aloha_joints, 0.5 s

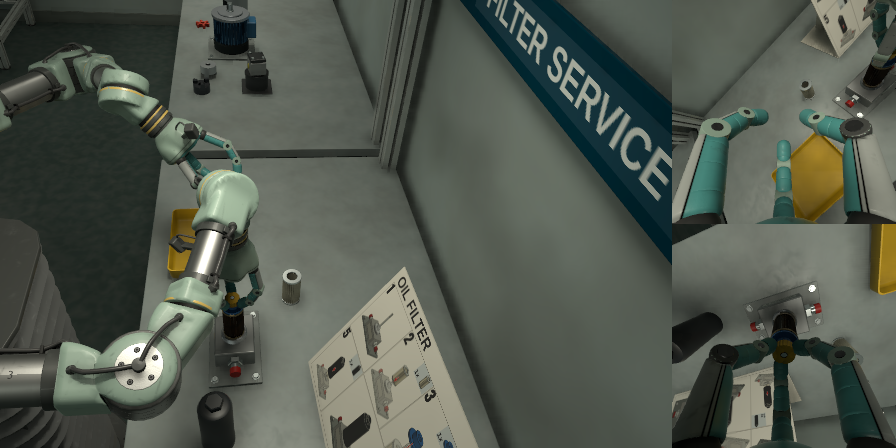R joints 82 7 -72 81 -151 134 160, 524 10 160, -1 -1 -100, 76 65 -1, 20, tips 0 -18 145, 14 11 145, -17 5 145. L joints 72 63 -60 133 -146 83 -67, 524 230 255, 71 -29 -64, -37 -93 0, 41, tips 0 29 146, 25 -15 146, -25 -15 146. Torso joints 350. Base. Camera 521 -607 931, 20 70 -68, 98 -19 10
[1.264, 1.105, -1.043, 2.319, -2.548, 1.457, -1.161, 0.29, 0.000, 0.029, 0.146, 0.025, -0.015, 0.146, -0.025, -0.015, 0.146, 1.428, 0.127, -1.252, 1.412, -2.635, 2.345, 2.797, 0.14, 0.000, -0.018, 0.145, 0.014, 0.011, 0.145, -0.017, 0.005, 0.145, 0.350, 0.000, 0.000, 0.000]

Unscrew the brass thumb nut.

[1.257, 1.108, -1.045, 2.324, -2.556, 1.453, -1.155, 0.29, 0.000, 0.029, 0.146, 0.025, -0.015, 0.147, -0.025, -0.015, 0.147, 1.547, 0.156, -1.450, 1.416, -2.317, 2.080, 1.766, 0.02, 0.000, -0.003, 0.138, 0.000, -0.009, 0.133, 0.005, 0.003, 0.135, 0.353, 0.000, 0.000, 0.000]
